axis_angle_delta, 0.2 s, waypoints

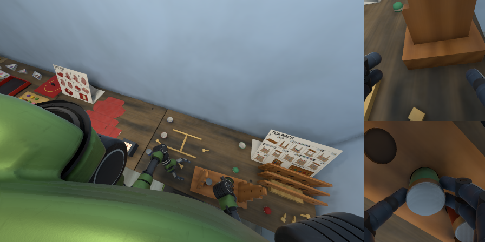R 223 -211 842, -1 1 -100, -75 66 2, 37, tips 0 -27 145, 12 26 147, -12 27 146. L 235 47 854, 12 -86 -50, -97 1 -26, 106, tips 0 62 145, 12 -61 147, -12 -61 146. Base. Camera 94 22 1770, 48 17 -86, 33 -94 0

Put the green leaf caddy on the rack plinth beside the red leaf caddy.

right position: -0.1 0.0 0.1; gripper: 3.7; thumb: 0.0 -0.1 0.0; index: 0.0 0.1 0.0; middle: 0.0 0.1 0.0
left position: 0.6 2.1 -0.4; rotation: 0.46 -0.54 -0.71 10.1; gripper: 7.9; thumb: 0.0 -1.4 0.0; index: 0.0 1.2 0.0; middle: 0.0 1.3 0.0
base: 0.0 0.0 0.0
